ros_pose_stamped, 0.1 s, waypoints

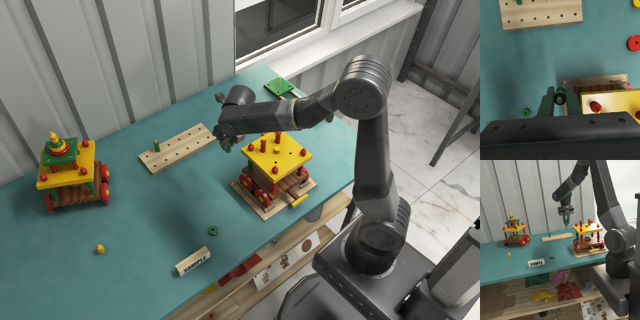R 563 132 216, 27 -1 -96, -6 -100 -1, 18. Base. Camera -104 663 1131, 49 -43 -76, -66 -75 0
pose: {position: {x: 0.5632, y: 0.1316, z: 0.2158}, orientation: {x: 0.991, y: -0.031, z: 0.134, w: 0.000}}
gripper: {position: 0.0180}
base: {forward: 0.0000, left: 0.0000, turn_left: 0.000}

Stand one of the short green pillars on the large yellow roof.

pose: {position: {x: 0.5227, y: 0.1005, z: 0.2358}, orientation: {x: 0.991, y: -0.031, z: 0.130, w: 0.006}}
gripper: {position: 0.0098}
base: {forward: 0.0002, left: 0.0000, turn_left: 0.000}
